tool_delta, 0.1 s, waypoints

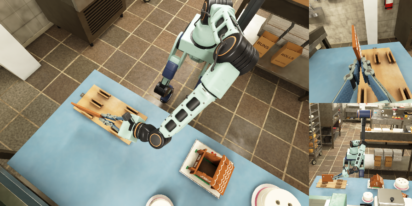R -185 689 212, -83 41 37, 37 -8 93, 6. Base. Camera 819, 5 92 39, 100 -5 0

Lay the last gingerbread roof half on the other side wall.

R468501410518513474494 B500499500
